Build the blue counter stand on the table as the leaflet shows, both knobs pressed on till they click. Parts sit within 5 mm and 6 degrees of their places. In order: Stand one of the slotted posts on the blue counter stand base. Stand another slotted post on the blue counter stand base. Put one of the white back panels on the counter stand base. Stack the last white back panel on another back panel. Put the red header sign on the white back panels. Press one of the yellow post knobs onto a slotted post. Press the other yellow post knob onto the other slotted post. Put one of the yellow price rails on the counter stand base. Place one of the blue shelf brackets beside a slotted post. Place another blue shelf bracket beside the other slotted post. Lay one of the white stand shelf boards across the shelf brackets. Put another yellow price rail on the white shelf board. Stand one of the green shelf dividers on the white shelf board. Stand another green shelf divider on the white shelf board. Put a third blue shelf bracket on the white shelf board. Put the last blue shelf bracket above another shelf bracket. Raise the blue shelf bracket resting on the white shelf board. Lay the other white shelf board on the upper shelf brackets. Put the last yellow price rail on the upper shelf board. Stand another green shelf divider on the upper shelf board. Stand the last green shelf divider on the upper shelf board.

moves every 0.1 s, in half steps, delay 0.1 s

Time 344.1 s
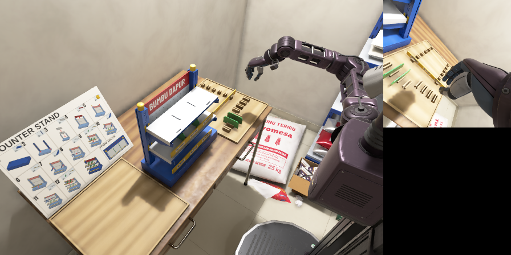C546 R569665488502600506414499552013t513526604i518552605m504553605r490553602l477555592e654633456

R420572521508492493500
R421576519508492493500
R426582519507492494500
R435582519504494495500e429532501
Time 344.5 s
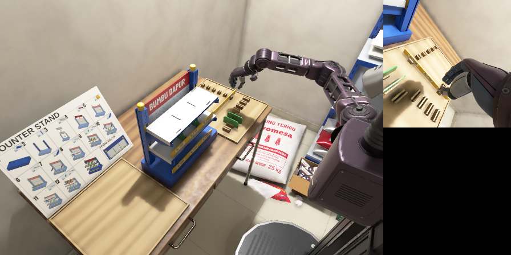C546 R554680493507599510412502547013t513526604i518552605m504553605r490553602l477555592e638640460

R442576516503496497500
R455560513
R470544508503498499500
R487526505
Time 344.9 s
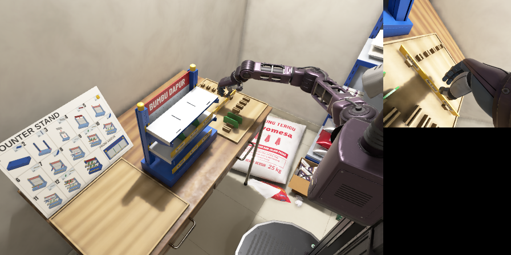C546 R543695497509599512411503545013t513526604i518552605m504553605r490553602l477555592e624647460

R496516500
R499510497
R499506497
hold
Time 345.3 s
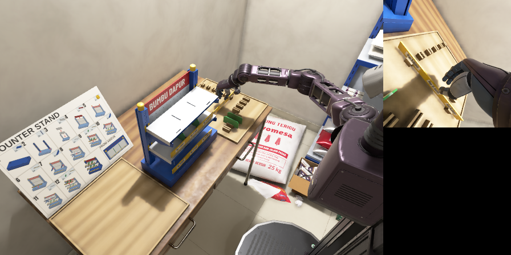C546 R542699497509599512410503544013t513526604i518552605m504553605r490553602l477555592e621649459

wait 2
R502498496
R502502496
R502514496
R502526496
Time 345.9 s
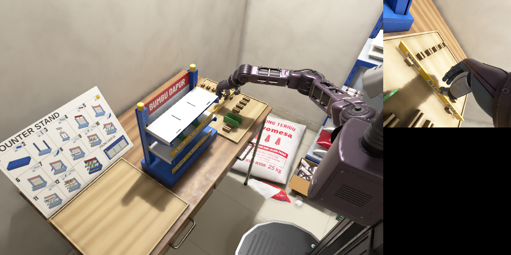C546 R542699497509599512410503544013t513526604i518552605m504553605r490553602l477555592e622649459

R503530499
R503528499
R501522498
R499516497
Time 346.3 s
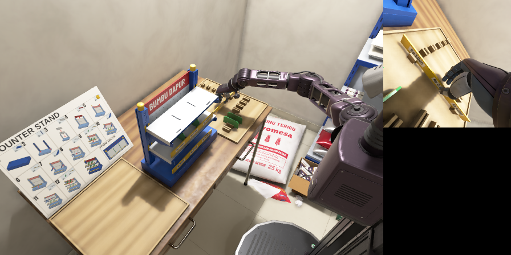C546 R542705497509599512410503544013t513526604i518552605m504553605r490553602l477555592e621652458

R499510497
R501508498
hold
hold
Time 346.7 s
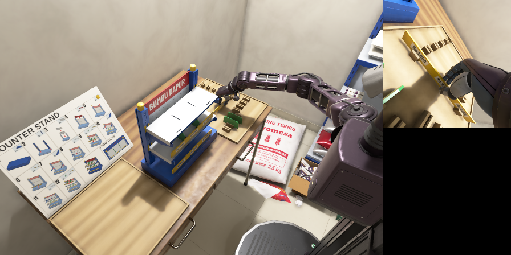C546 R542708497509599512410503544013t513526604i518552605m504553605r490553602l477555592e621653458

hold
hold
hold
R500496496
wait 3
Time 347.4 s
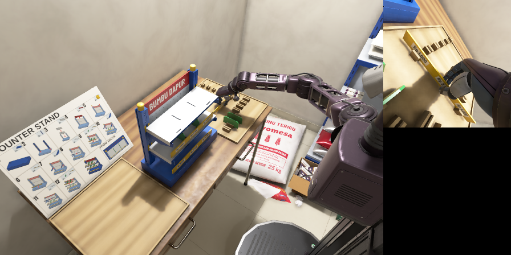C546 R542708497509599512410503544013t513526604i518552605m504553605r490553602l477555592e621653458

Rt500504500i500496500m500495500r500495500l500494500
hold
Ri500495500m500495500r500495500l500494500
Rt500503500i500495500m500495500r500495500l500494500
Rt500503500i500495500m500495500r500495500l500495500
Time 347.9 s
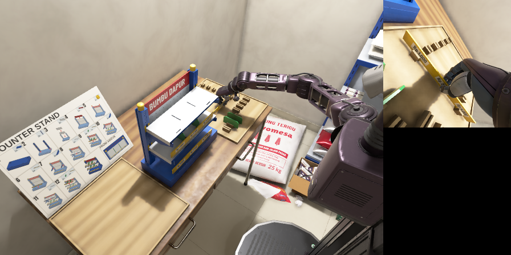C546 R542708497509599512410503544005t513530604i518548605m504548605r490548602l476548592e621653458

Ri500495500m500495500r500495500
Rt500504501i500500499
Rt500503499i500497498m500500499r500495500l501496500
Rt500505498i500496498m500500499
